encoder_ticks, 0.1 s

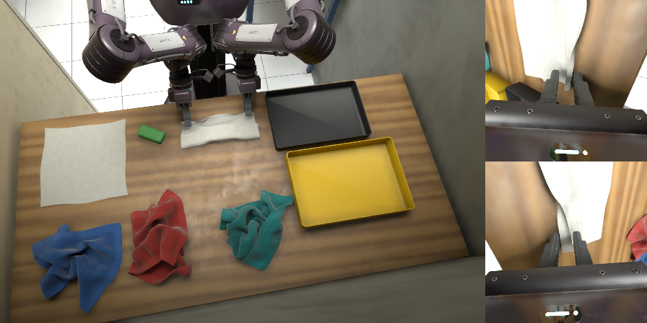R joints 99 -1 -134 133 -79 -49 141, 335 -94 22, 58 -1 -81, 81 0 58, 20. L joints 97 1 -135 135 -81 -52 142, 325 107 22, 58 0 -81, -81 1 -58, 21. Torso joints 702. Base. Camera 838 -23 1012, -32 8 -94, 15 99 3
3170,2033,520,3562,1154,1493,3648,20,3148,2059,514,3588,1123,1461,3663,21,702,0,0,2048

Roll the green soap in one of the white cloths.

3170,2040,521,3568,1165,1497,3638,22,3126,2079,531,3589,1096,1455,3658,22,701,0,0,2048
